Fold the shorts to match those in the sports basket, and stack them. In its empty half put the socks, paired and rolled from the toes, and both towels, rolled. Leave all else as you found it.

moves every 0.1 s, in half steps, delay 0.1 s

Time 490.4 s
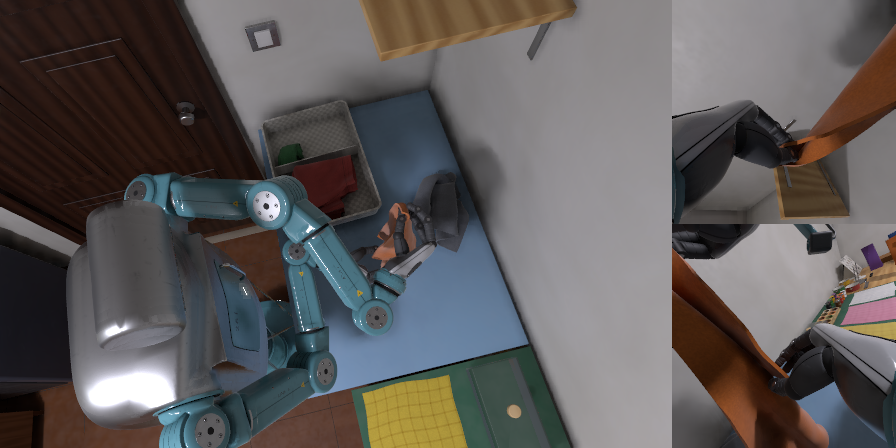C568 R514743323583534544547500412020t515529624i521564626m504564625e469748257 L524690331488489599401506488000t516464626i522450625m506449626e461673331

Rt500504500i500496500m500496500
Rt500505500i500494500m500495500
Rt500505500i500494500m500495500
R498500499t500505500i500494500m500495500
Rt500504500i500494500m500495500
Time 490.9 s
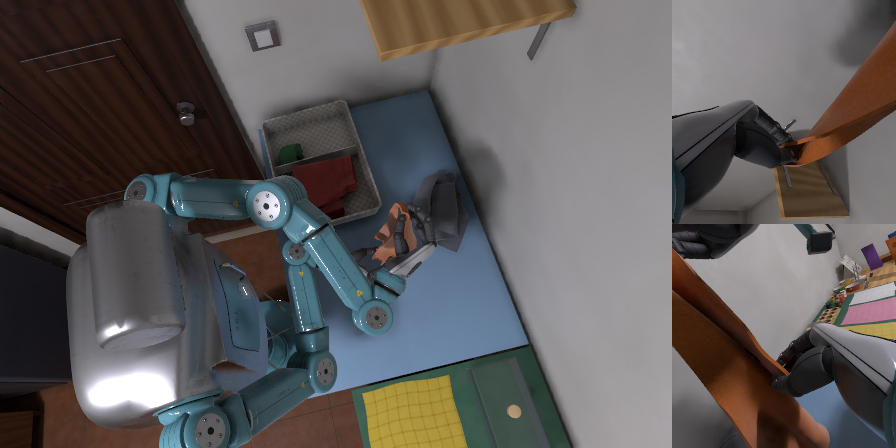C568 R514743323583534544547500412010t515534624i521559626m504559626e469748257 L524690331488489599401506488000t516464626i522450625m506449626e461673331

Rt500504500i500494500m500494500
Rt500505500i500493500m500494500
Rt500505500i500493499m500494500
Rt500506500i500493498m500494500
Ri499495498m500498499
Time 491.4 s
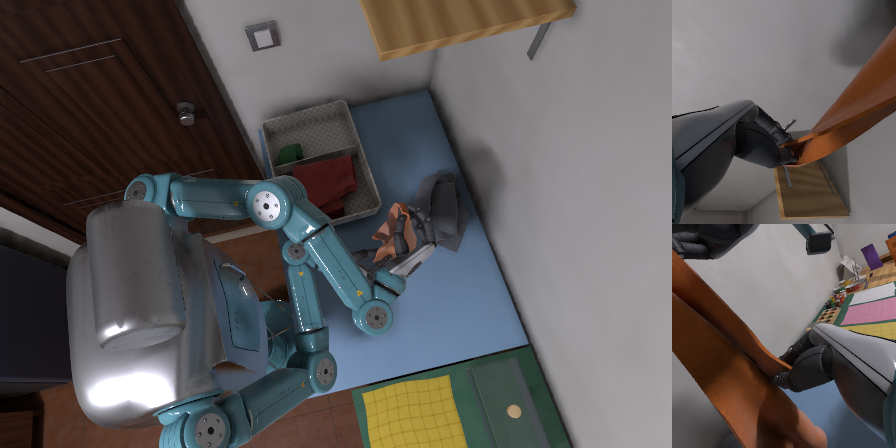C568 R514743323583534544547500412000t515537626i522553626m504551627e469748257 L524690331488489599401506488000t516464626i522450625m506449626e461673331

Rt501515495i498488496m500495497
Rt502525490i497482492m500492495
Rt504531486i497477490m501489494
Rm501490495
Rt504529487
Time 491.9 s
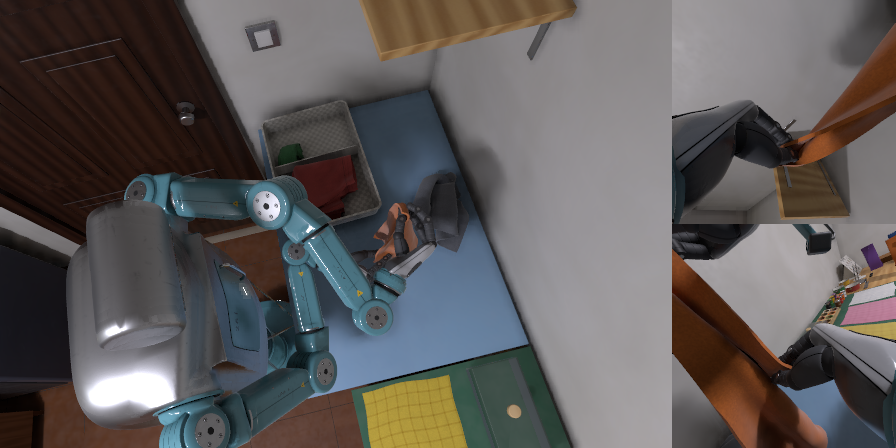C568 R514743323583534544547500412000t514539625i522550626m504550626e469748257 L524690331488489599401506488000t516464626i522450625m506449626e461673331

R498500499
hold
hold
hold
hold
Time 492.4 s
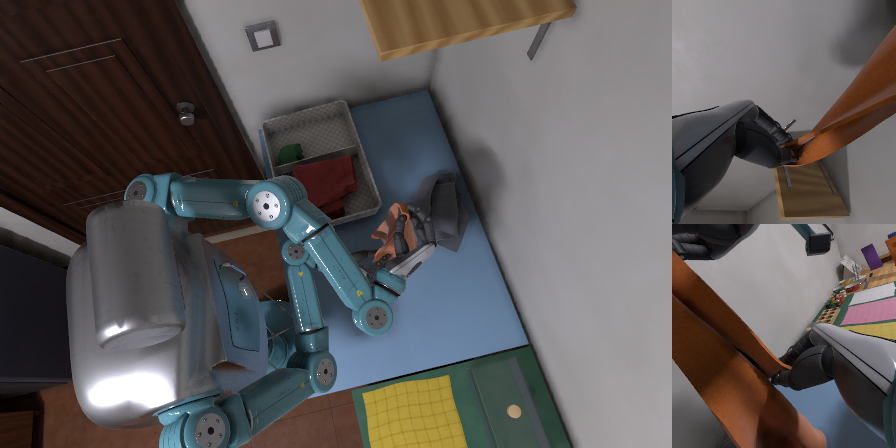C568 R514743323583534544547500412000t514539625i522550626m503550626e469748257 L524690331488489599401506488000t516464626i522450625m506449626e461673331

hold
hold
hold
hold
hold
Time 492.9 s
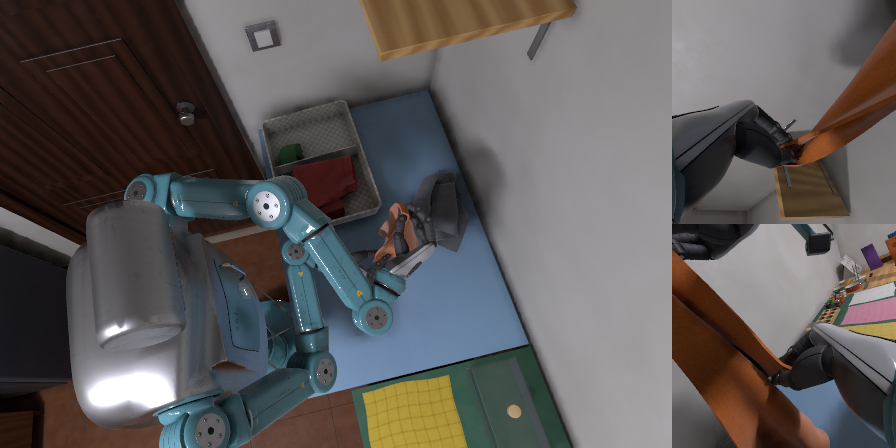C568 R514743323583534544547500412000t514539625i522550626m503550626e469748257 L524690331488489599401506488000t516464626i522450625m506449626e461673331

hold
hold
hold
hold
hold
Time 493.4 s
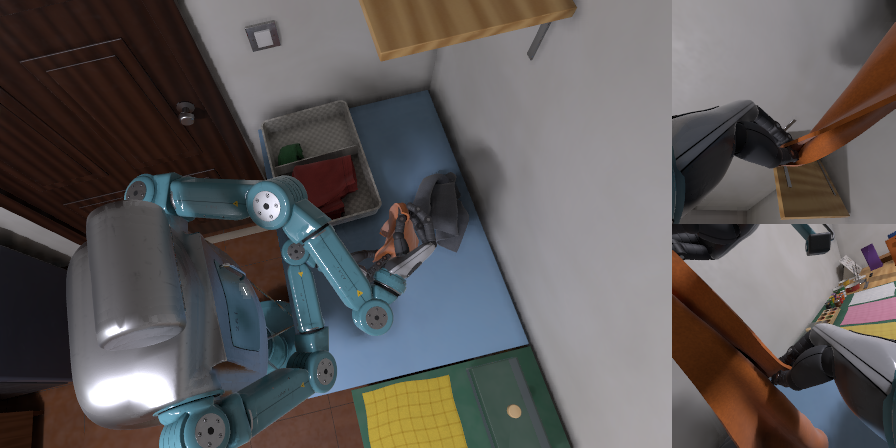C568 R514743323583534544547500412000t514539625i522550626m503550626e469748257 L524690331488489599401506488000t516464626i522450625m506449626e461673331

hold
hold
hold
hold
hold
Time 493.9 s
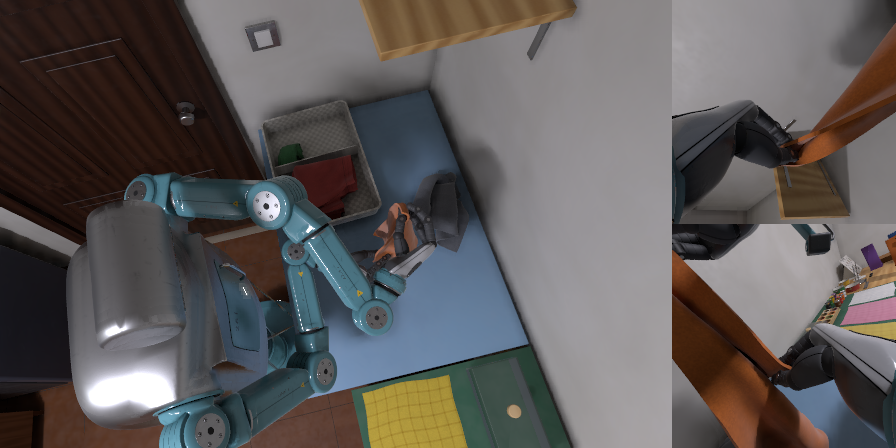C568 R514743323583534544547500412000t514539625i522550626m503550626e469748257 L524690331488489599401506488000t516464626i522450625m506449626e461673331

hold
hold
hold
hold
hold
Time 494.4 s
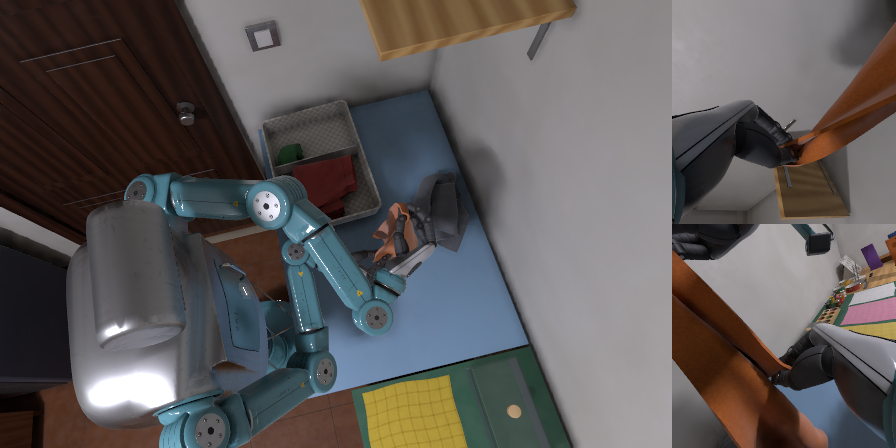C568 R514743323583534544547500412000t514539625i522550626m503550626e469748257 L524690331488489599401506488000t516464626i522450625m506449626e461673331

hold
hold
hold
hold
hold
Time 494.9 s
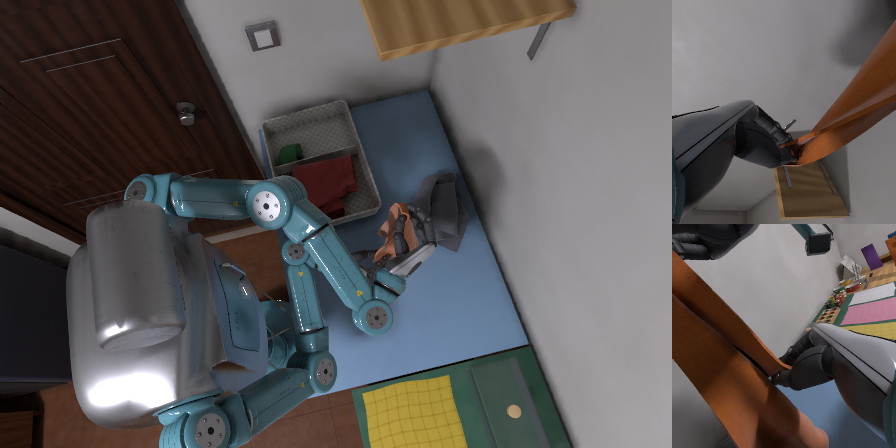C568 R514743323583534544547500412000t514539625i522550626m503550626e469748257 L524690331488489599401506488000t516464626i522450625m506449626e461673331

hold
hold
R501500498498496499500 L499498502494502498500
R502500494496490501500 L499498504488506498500
R503498490492486499500 L496498507482508496500
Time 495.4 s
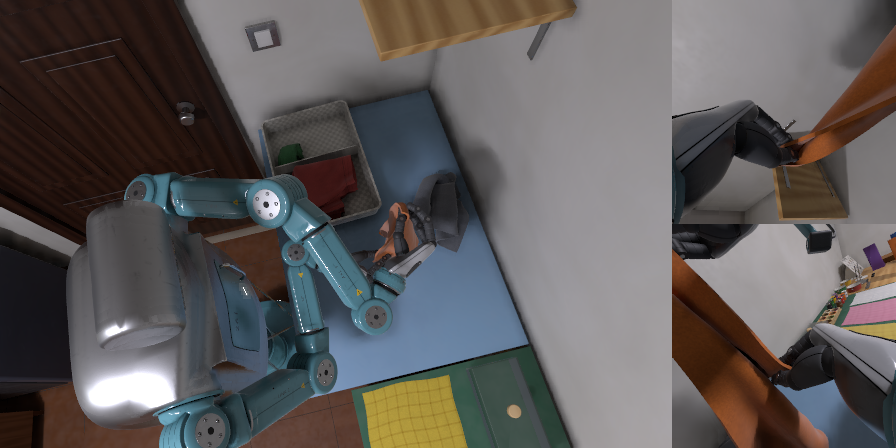C568 R514743323582535546549499413000t514539625i522550626m503550626e469748256 L524690331489492599401506489000t516464626i522450625m506449626e461673331

R504496487490482499500e507510464 L493498508477510495500
R506496487490480499500e507508460 L493496510473510493500
R505496485490482499500 L493496510473510493500e499490550
R505494485488482498500 L493496508475510494500e499496550
R507492485488480498500 L493498510475512494500
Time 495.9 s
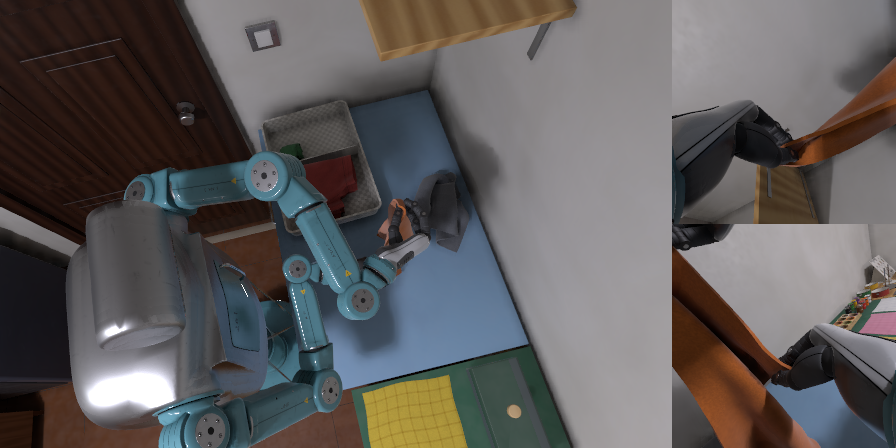C568 R515742320573539556564490424000t514539625i522550626m503550626e473749245 L523691334500517599401510498000t516464626i522450625m506449626e460668344

R507490485490480499500 L491498510473512493500
R505492485490480499500 L491500510473510493500
R507490485488480498500 L491500510475510494500
R507490483488482498500 L491500510475510494500e487488546
R507488483490482499500 L490500511472510495500e483480545
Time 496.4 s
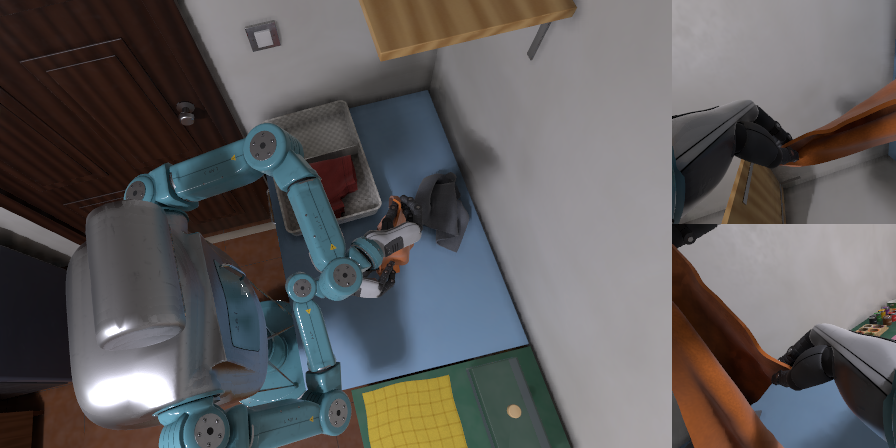C568 R516740316563545564576482438000t514539625i522550626m503549626e478747234 L521691336512539591402517506000t516464626i522450626m506449626e458666357

R507488483490480499500 L488498511473510493500e483484547
R507486483490480499500 L488500511473510493500e483496551
R507488483488480498500 L491502510474510496500
R507488483488482498500 L490502511475510494500
R506486481486482498500e520470458 L488500511473508493500
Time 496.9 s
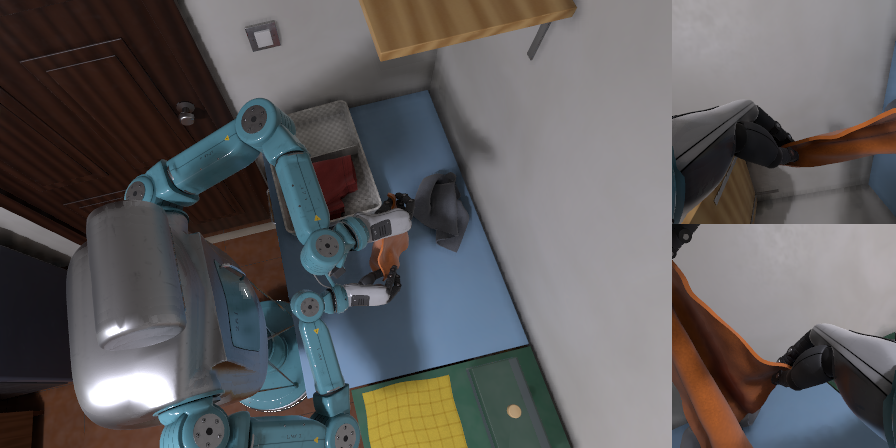C568 R518737312553550569585476453000t514539625i522550626m503549626e482744225 L519692338522557579403523510000t516464626i522450626m506449626e455665367

R506482481482482498500 L488502511473502491500
R506480481478484497500 L488502511473498491500
R504478480476484496500 L486504510473496491500
R502476480474484496500 L484504512471496491500
R501474477473484498500 L480506510473496491500
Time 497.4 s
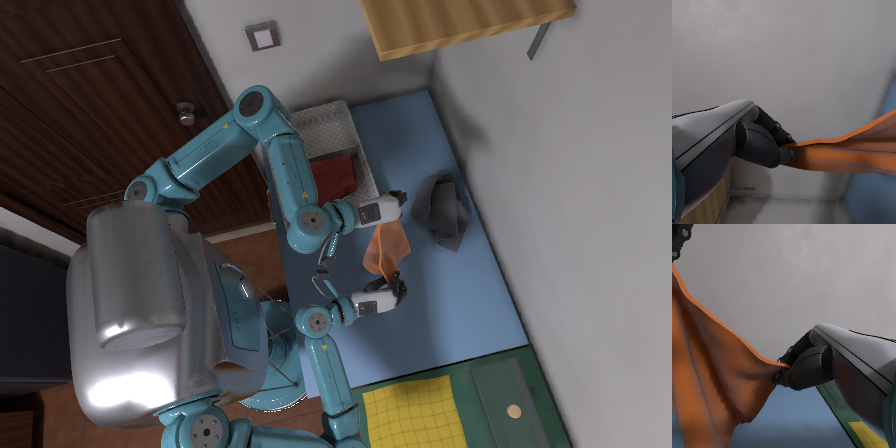C568 R519732307544561566590466471000t514539625i522550626m503549626e487736215 L516693340528573563406533504000t516464626i522450626m506449626e452669378

R501472477475484498500 L480506510473496491500
R503470478476484496500 L480508508473494493500e486516531
R500470479476484496500 L480508508473494493500e485512529
R500468479473484498500 L480508508473496491500
R498466480473484498500 L481508507473496491500
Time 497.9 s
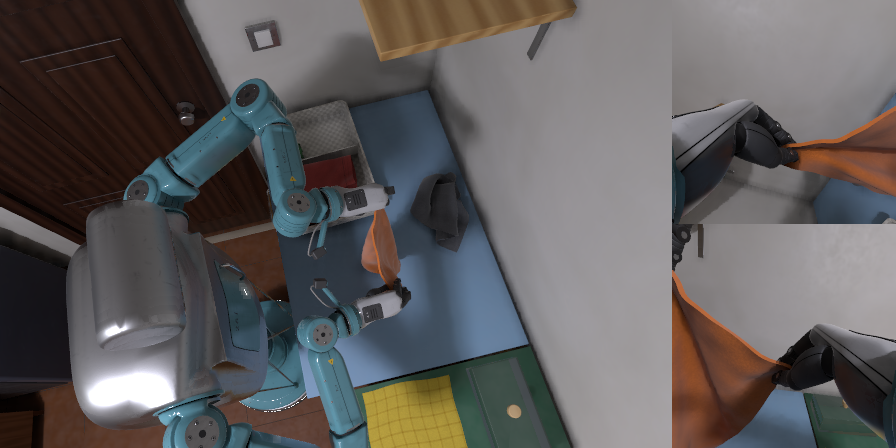C568 R519725301537574556591460493000t514539625i522550626m503549625e491725208 L510696342532584544409540491000t515464626i522450626m506449626e448673386

R499466483474488496500e516450488 L482510505475496492500
R499466485474490496500 L482510503479496493500
R498464487472494495500 L483512501483498494500
R495462488472496495500 L483514501484498497500
R495460488472496495500 L483512501484498497500
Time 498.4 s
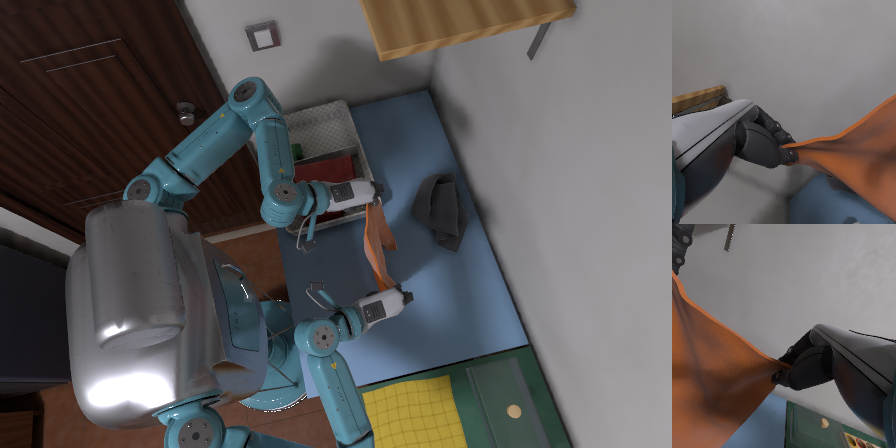C568 R518717296536585540589457512000t514539625i522550626m503549625e496713206 L506699342537589528412543480000t515464626i522450626m506449626e444678392

R495458488470496497500 L481514500484498497500
R495456488470496495500 L482514498484498497500
R494456492472498495500 L482516498484498497500
R496464494476498496500e512446516 L485514500489498496500
R496472494482498496500e507454511 L490510499492498498500
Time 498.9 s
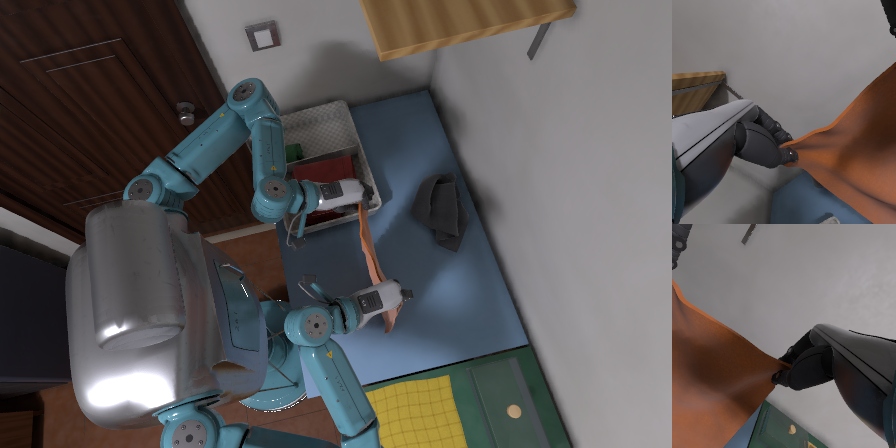C568 R517705292539591516587458527000t514540625i522550626m503549625e500698213 L501703341540591515414542472000t515464626i522450626m506449626e441684396

Re502474501 L494504498496500499500
R501496498
hold
hold
hold
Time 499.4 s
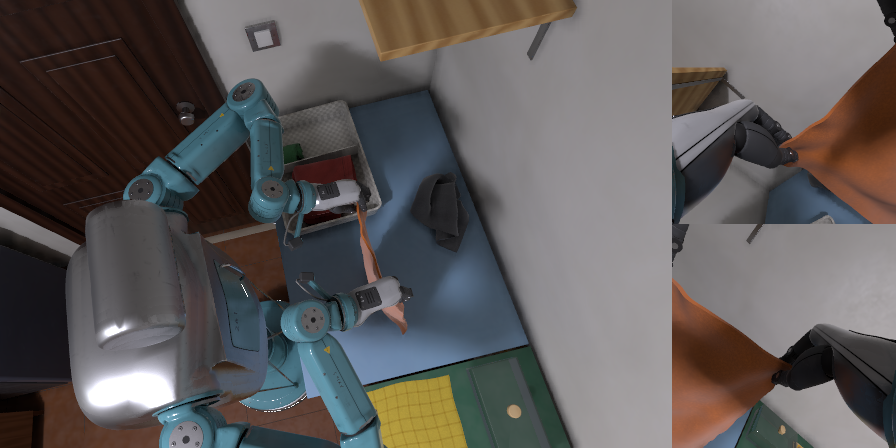C568 R517703292540591513586458529000t514540625i522550626m503549625e501695213 L500703341540591513414542471000t515464626i522450626m506449626e441685397

hold
hold
hold
hold
hold
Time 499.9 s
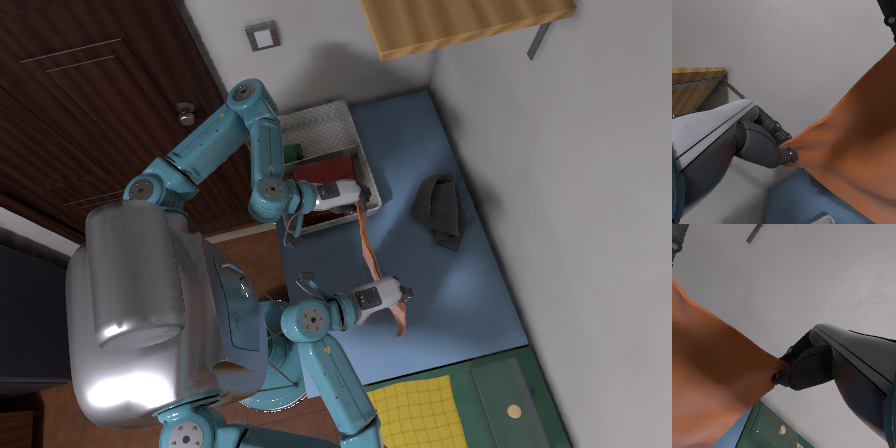C568 R517703292540591513586458529000t514540625i522550626m503549625e501695213 L500703341540591514414542471000t515464626i522450626m506449626e441685397

hold
hold
hold
hold
hold
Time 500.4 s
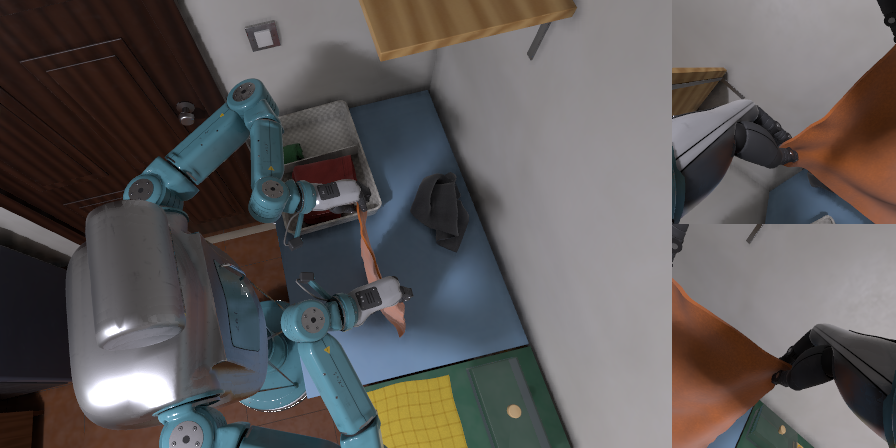C568 R517703292540591513586458529000t514540625i522550626m503549625e501695213 L500703341540591514414542472000t515464626i522450626m506449626e441685397

hold
hold
hold
hold
hold
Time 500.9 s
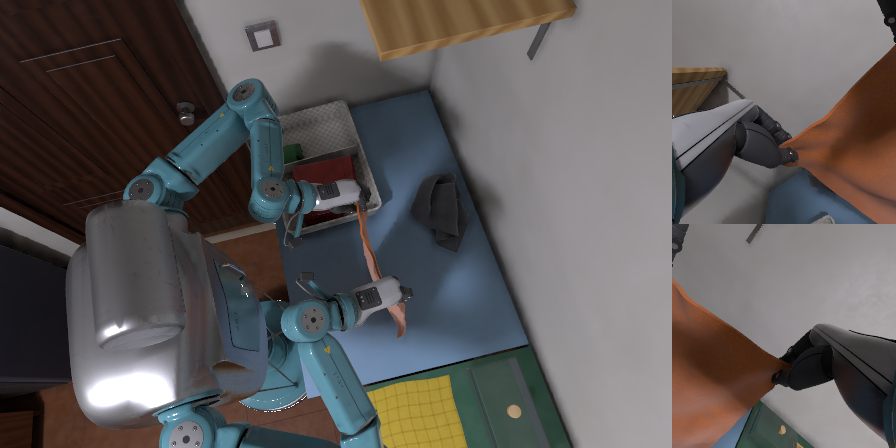C568 R517703292540591513586458529000t514540625i522550626m503549625e501695213 L500703341540591514414542472000t515464626i522450626m506449626e441685397

hold
hold
hold
hold
hold
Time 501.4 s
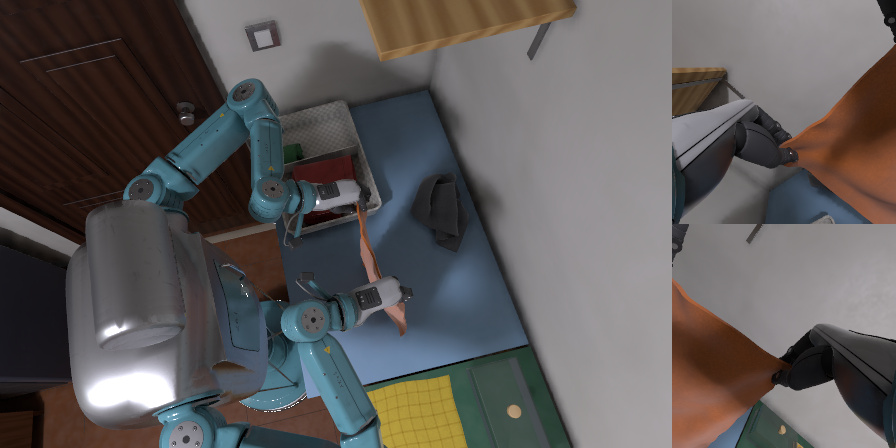C568 R517703292540591513586458529000t514540625i522550626m503549625e501695213 L500703341540591514414542472000t515464626i522450626m506449626e441685397

hold
hold
hold
hold
hold
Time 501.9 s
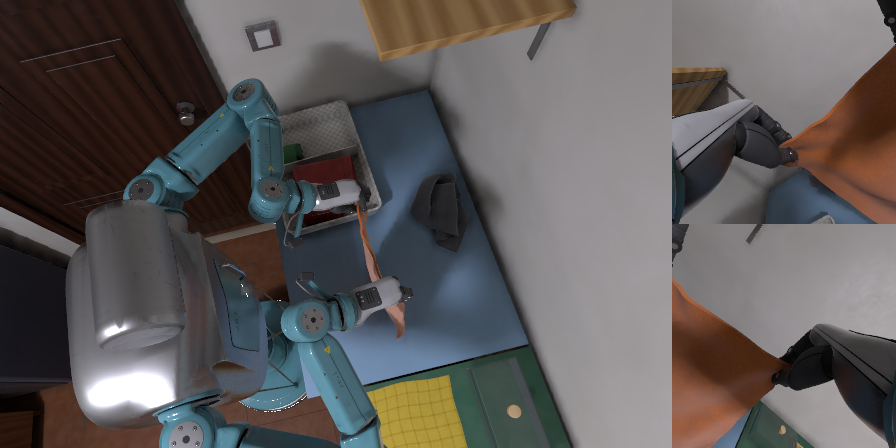C568 R517703292540591513586458529000t514540625i522550626m503549625e501695213 L500703341540591514414542472000t515464626i522450626m506449626e441685397

hold
hold
hold
hold
hold
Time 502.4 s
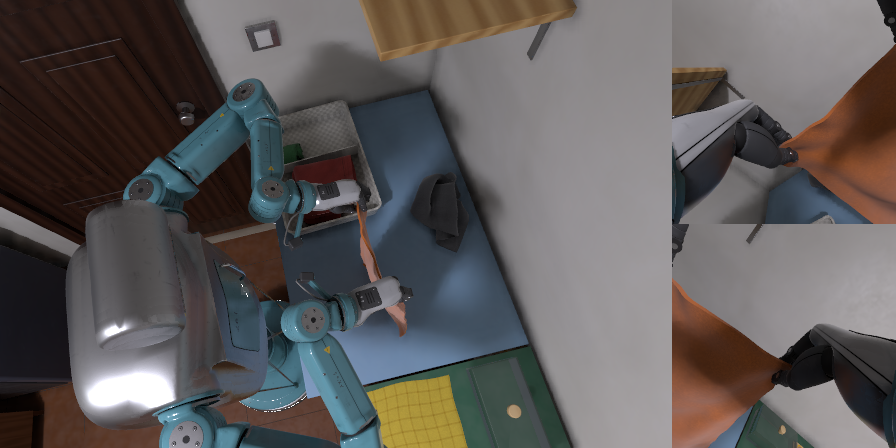C568 R517703292540591513586458529000t514540625i522550626m503549625e501695213 L500703341540591514414542472000t515464626i522450626m506449626e441685397

R494494498499500504500 L494494498499500504500
R487486496497500510500e501474503 L489488496497500510500
R479478493493500515500e501454498 L480480496496500513500e498466499
R476474490493500517500e499448497 L475474494494500517500e490450499
R474472490494500519500e497448497 L473470493492500518500e488444498
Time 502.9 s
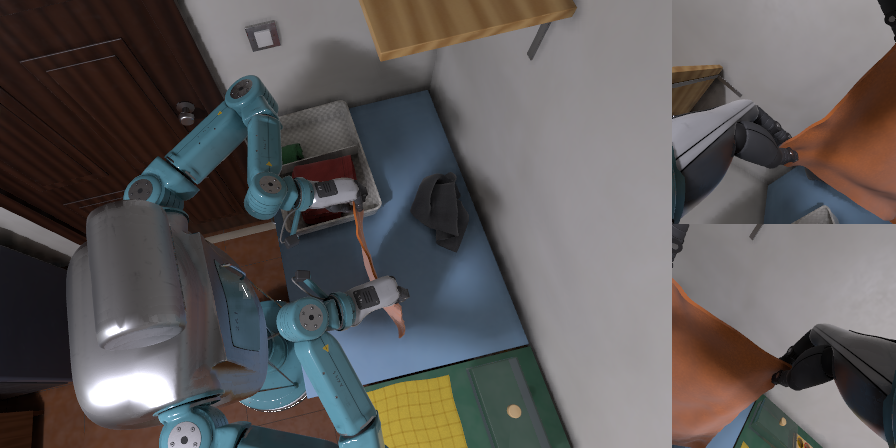C568 R514700290533594510589465530000t514540625i522550626m503549625e501690214 L497700340534593511411536471000t515464626i522450625m506449626e441682397

R474472490494500519500e495450496 L473472493491500520500e486450498
R480476491494500517500e493458496 L478476495494498517500e488458498
R485482495496500511500e495470496 L485482495496500511500e493472496
R492490498498500506500e497484497 L490490497498500506500e497486497
R496498499 Le498494499
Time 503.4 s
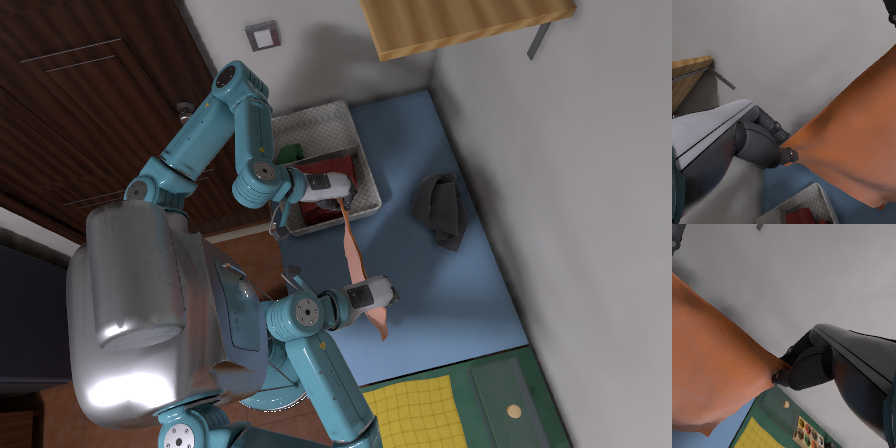C568 R507694288520598506593479531000t514540625i522550626m503549625e499678213 L491695338520598506407521469000t515464626i522450625m506449626e438670396

L500500500
hold
hold
hold
hold
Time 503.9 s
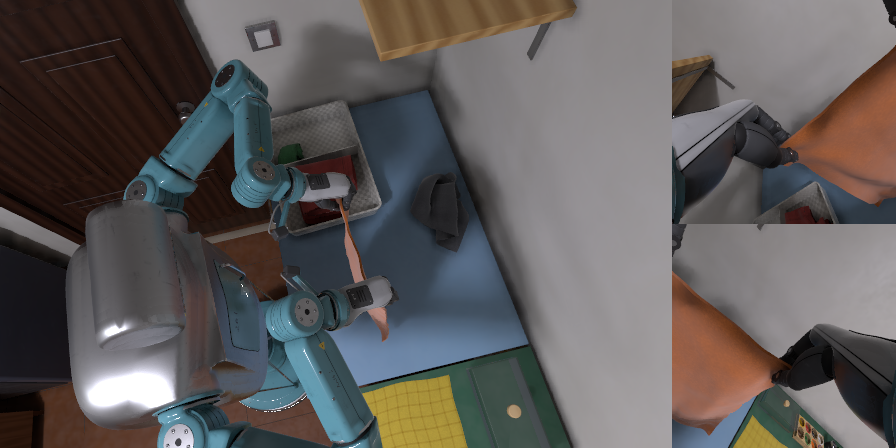C568 R507695288520598506593479531000t514540625i522550626m503549625e499678213 L491695338520598506407521469000t515464626i522450625m506449626e438670396

B495500500
B484500500
B470500500
B457500500
R492496498 B447500500
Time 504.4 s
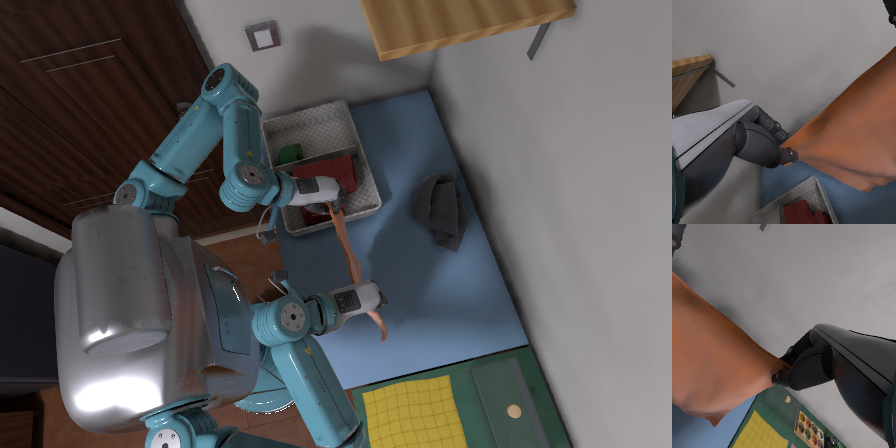C568 R500695285520598506593479531000t514540625i522550626m503549625e493678211 L483695336520598506407521469000t515464626i522450625m506449626e431670394

B441500500
B440500500
B444500500
B451500500
B460500500
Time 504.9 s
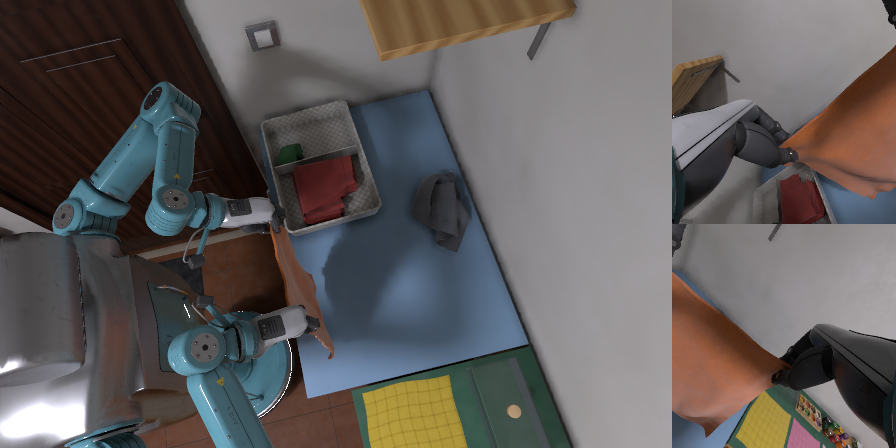C568 R466694274520598506593479531000t514540625i522550626m503549625e459678199 L450694324520598506407521469000t515464626i522450625m506449626e397670382

R506502502499500502500 B473500500
B487500500
R506502502 L508502502499500502500
hold
hold
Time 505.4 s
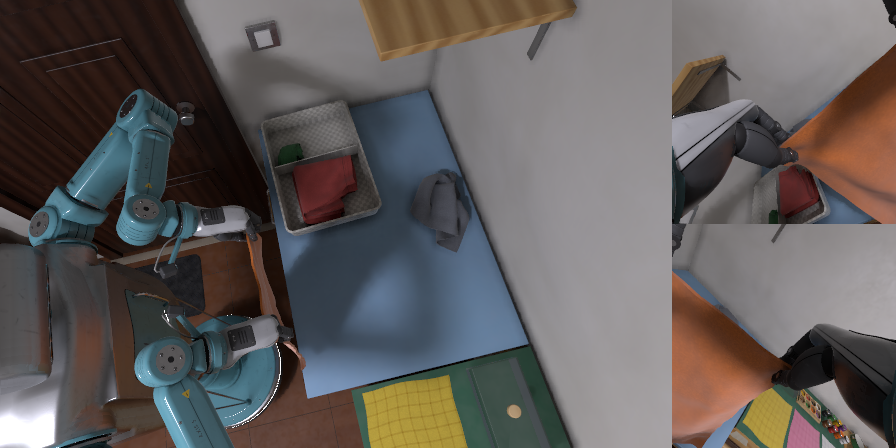C568 R460695272520598506593480531000t514540625i522550626m503549625e451678197 L443695322520598506407521469000t515464626i522450625m506449626e390670380

L496498499
hold
hold
hold
hold
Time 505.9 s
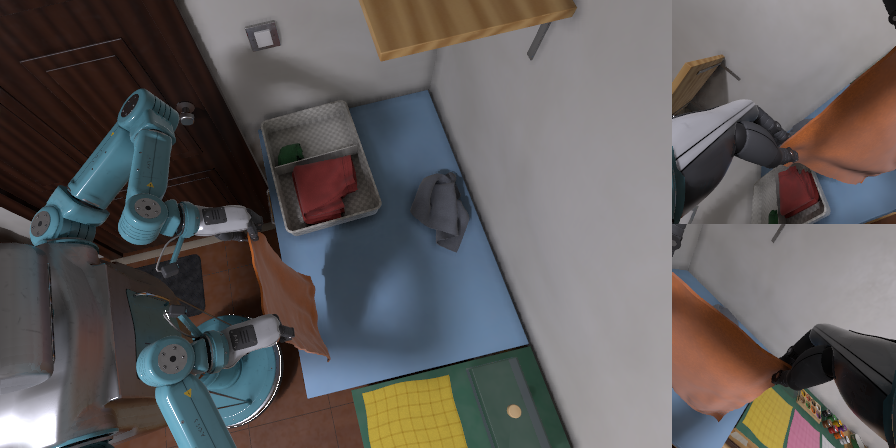C568 R460695272520598506593480531000t514540625i522550626m503549625e452678197 L443695322520598506407521469000t515464626i522450625m506449626e390670380

hold
hold
hold
hold
hold
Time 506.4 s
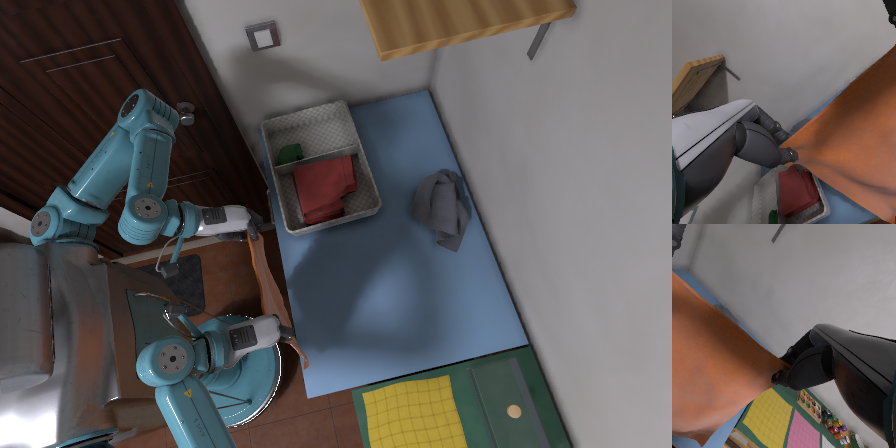C568 R460695272520598506593480531000t514540625i522550626m503549625e452678197 L443694322520598506407521469000t515464626i522450625m506449626e390670380

hold
hold
hold
hold
hold
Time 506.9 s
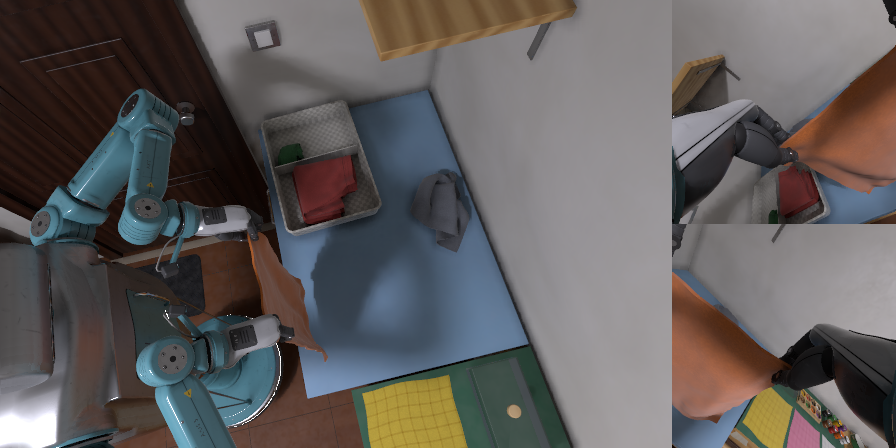C568 R460695272520598506593480531000t514540625i522550626m503549625e452678197 L443694322520598506407521469000t515464626i522450625m506449626e390670380

hold
hold
hold
hold
hold
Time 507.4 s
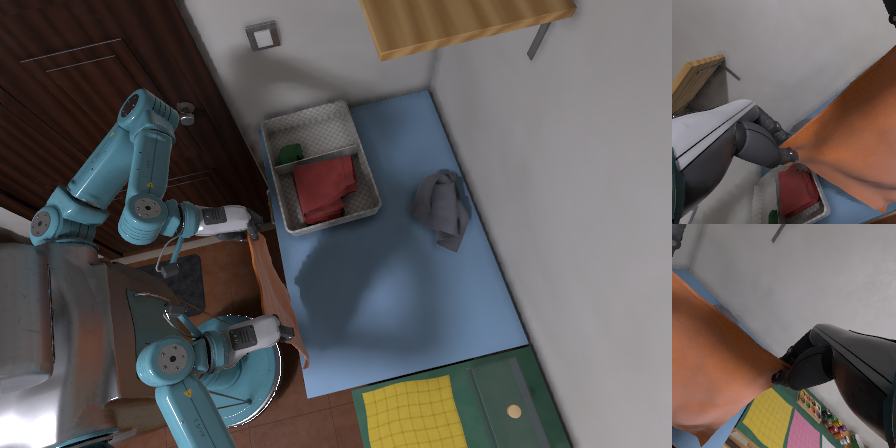C568 R460695272520598506593480531000t514540625i522550626m503549625e452678197 L443694322520598506407521469000t515464626i522450625m506449626e390670380

hold
hold
hold
hold
hold
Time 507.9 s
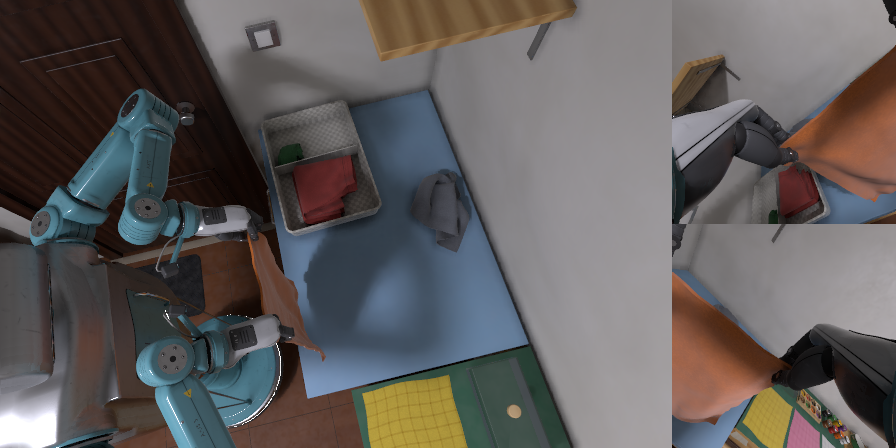C568 R460695272520598506593480531000t514540625i522550626m503549625e452678197 L443694322520598506407521469000t515464626i522450625m506449626e390670380

hold
hold
hold
hold
hold
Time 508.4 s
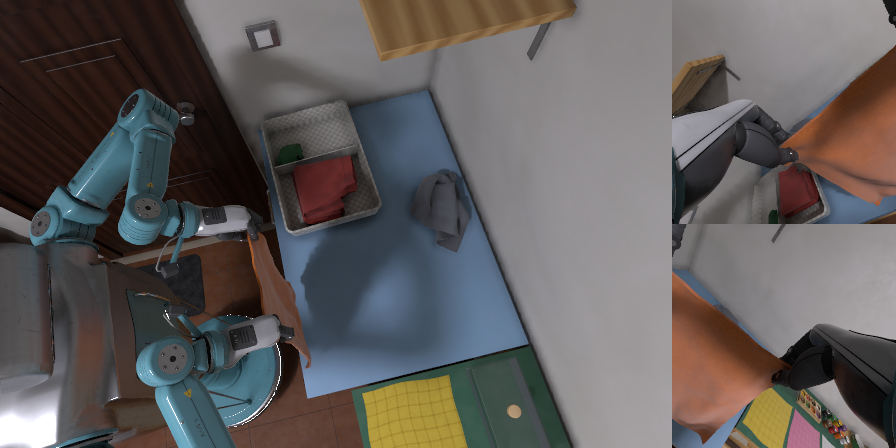C568 R460695272520598506593480531000t514540625i522550626m503549625e452678197 L443694322520598506407521469000t515464626i522450625m506449626e390670380

hold
hold
hold
hold
hold
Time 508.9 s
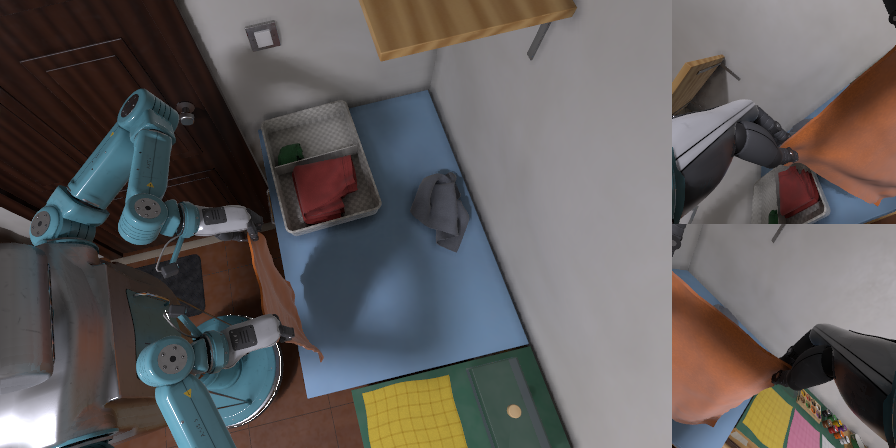C568 R460695272520598506593480531000t514540625i522550626m503549625e452678197 L443694322520598506407521469000t515464626i522450625m506449626e390670380

hold
hold
hold
hold
hold
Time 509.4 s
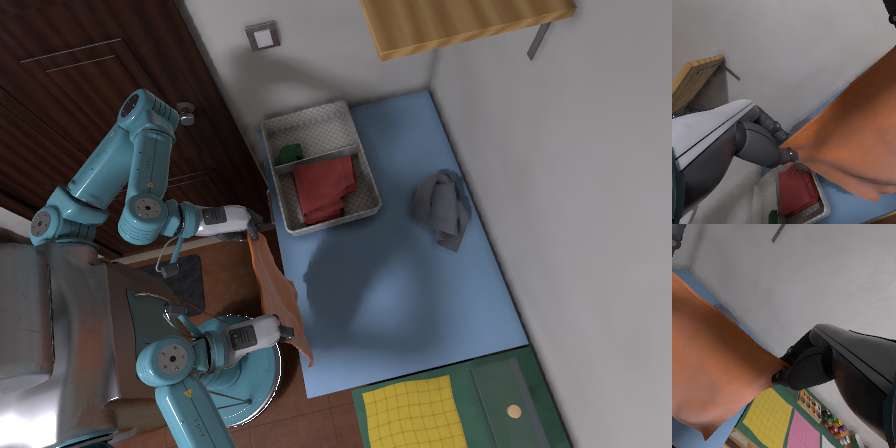C568 R460695272520598506593480531000t514540625i522550626m503549625e452678197 L443694322520598506407521469000t515464626i522450625m506449626e390670380

hold
hold
hold
hold
hold
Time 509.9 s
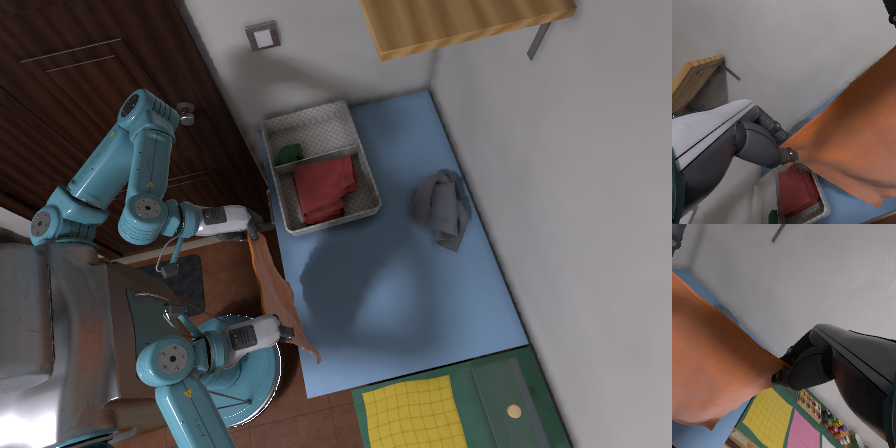C568 R460695272520598506593480531000t514540625i522550626m503549625e452678197 L443694322520598506407521469000t515464626i522450625m506449626e390670380

hold
hold
hold
hold
hold
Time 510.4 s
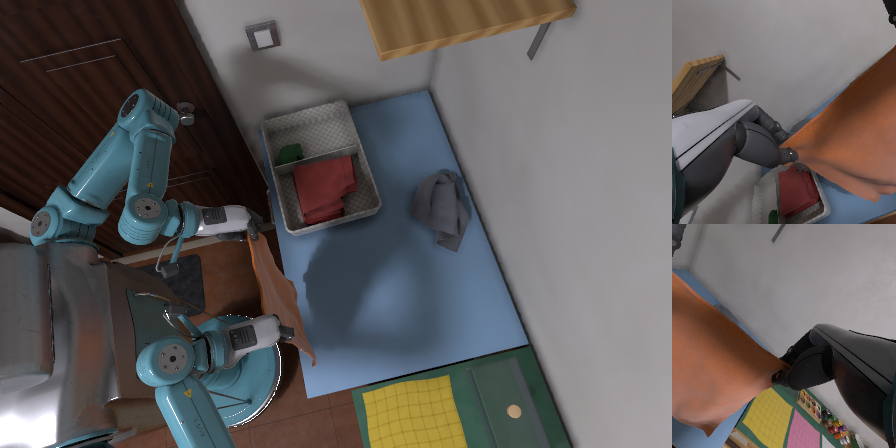C568 R460695272520598506593480531000t514540625i522550626m503549625e452678197 L443694322520598506407521469000t515464626i522450625m506449626e390670380

hold
hold
hold
hold
hold
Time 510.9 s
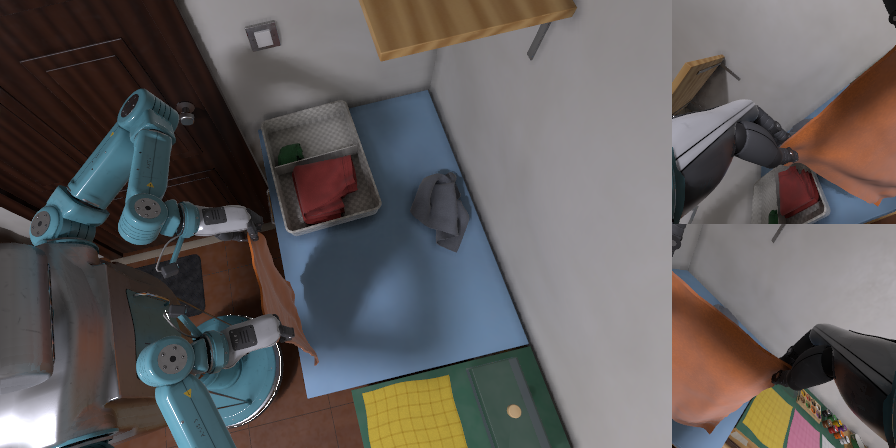C568 R460695272520598506593480531000t514540625i522550626m503549625e452678197 L443694322520598506407521469000t515464626i522450625m506449626e390670380

hold
hold
hold
hold
hold
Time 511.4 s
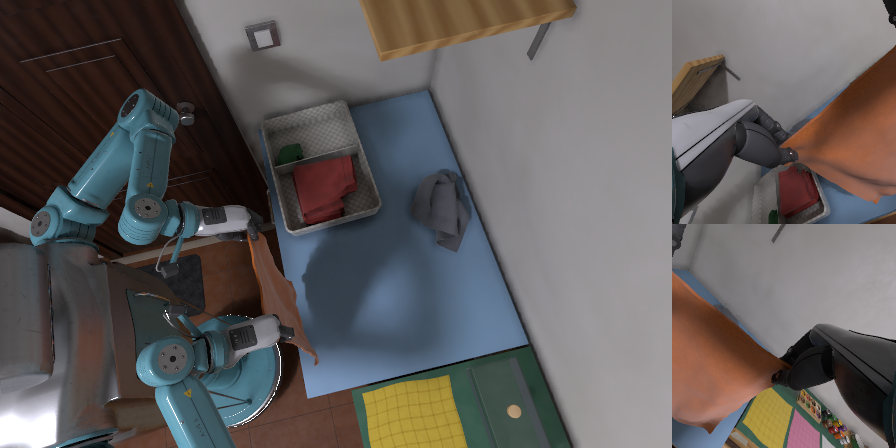C568 R460695272520598506593480531000t514540625i522550626m503549625e452678197 L443694322520598506407521469000t515464626i522450625m506449626e390670380

hold
hold
R500510500 L500506500
R500524500501500498500e497502489 L500516500501500498500e495496503
R502538501501500496500e495500482 L502526501501500496500e489492507
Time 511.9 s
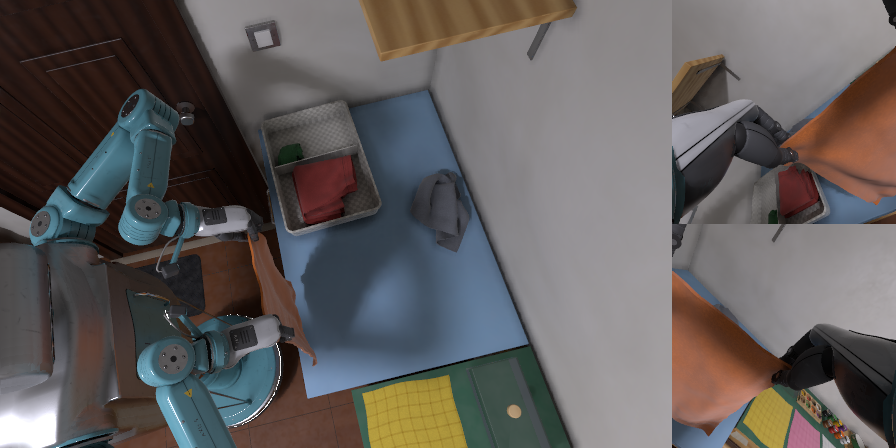C568 R460697272520598506593479531000t514540625i522550626m503549625e451678196 L443696322520598506407521469000t515464626i522450625m506449626e390670380

R504544501504500495500e494498479 L502532501501500496500e494500504
R506546502504500495500e495502482 L506536502501500496500e500514506
R510546501501500496500e498510487 L510538503501500496500e501512503
R518544504501500496500 L517540506502500494500e505524504
R525542508501500496500 L525540508502500494500
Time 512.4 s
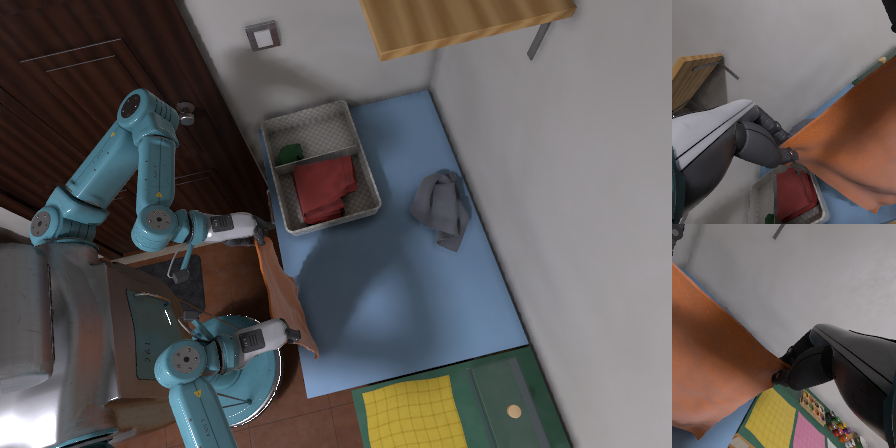C568 R462708273524597508592475531000t514540625i522550626m503549625e451679193 L445704323524597508408525469000t515464626i522450625m506449626e389671381

R530540510502500494500 L530542510501500496500
R534538511502500494500 L534540513501500496500
R534538511501500496500 L534538511502500494500
R532536510501500496500 L532538510502500494500
R532536510502498494500 L532536510502500494500
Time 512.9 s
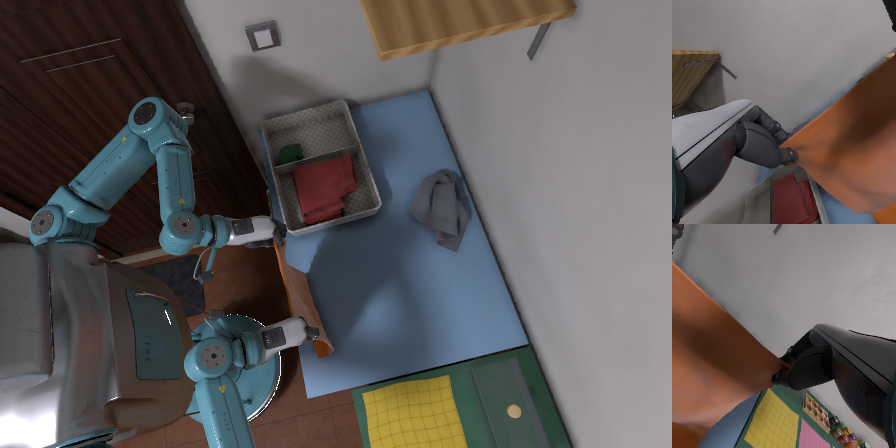C568 R471719276528596509591471530000t514540625i522550626m503549625e452687192 L454716326528595510409530470000t515464626i522450625m506449626e391680382

R532536510502500494500 L532536510
R532536510502500494500 L532536510501500496500
R532536510 L532534510500500494500
R534534511504500495500 L532536510500500494500
R534532511504500495500 L534534511502500494500
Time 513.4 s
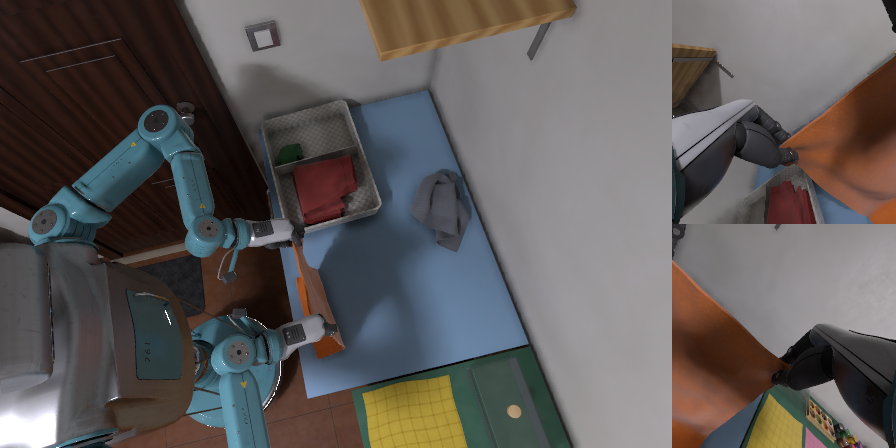C568 R480728279532594511589466530000t514540625i522550626m503549625e452694193 L463725329532594511411534470000t515464626i522450625m506449626e392687382

R534534511502500494500 L536534512
R534532511 L534532511501500496500
R529526509501500496500 L528524511501500496500
R521518507 L520518509501500496500
R511510504 L511510504
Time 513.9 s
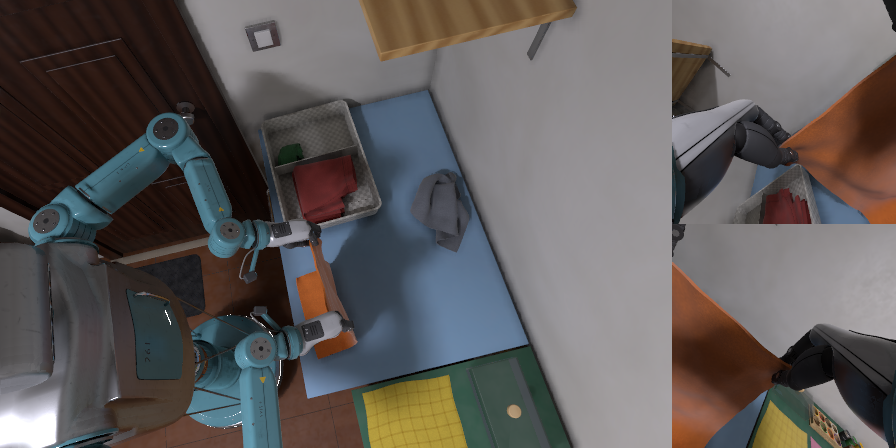C568 R487735281535593511588463529000t514540625i522550626m503549625e452698194 L471732332534593512412536470000t515464626i522450626m506449626e393691381

hold
hold
hold
hold
hold
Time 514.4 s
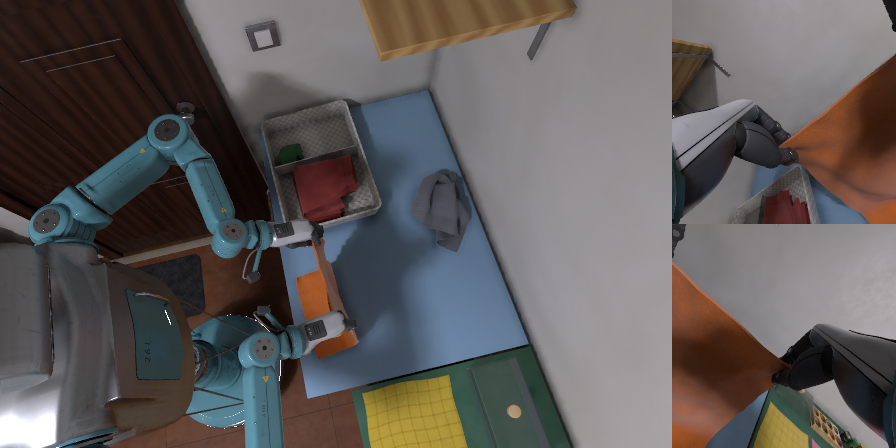C568 R488736282535593512588463529000t514540625i522550626m503549625e452699195 L472733332535593512412537471000t515464626i522450626m506449626e394692381

hold
hold
hold
hold
hold
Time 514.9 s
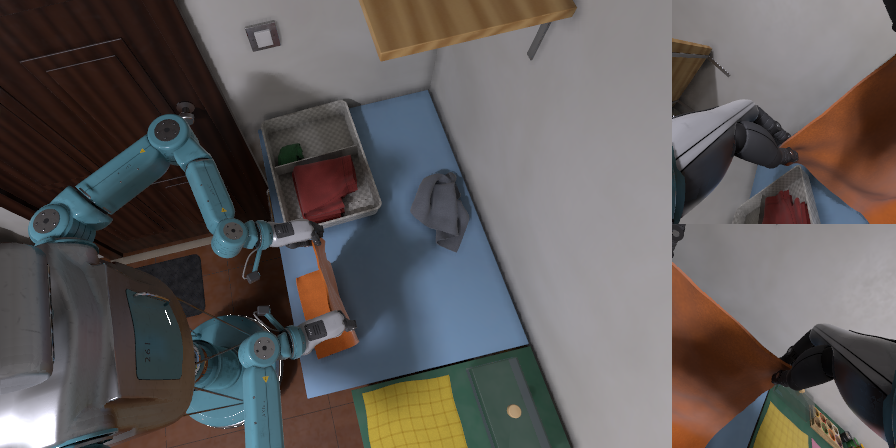C568 R488736282535593512588463529000t514540625i522550626m503549625e452699195 L472733332535593512412537470000t515464626i522450626m506449626e394692381

hold
hold
hold
hold
R510510503501500498500 L510510503501500498500
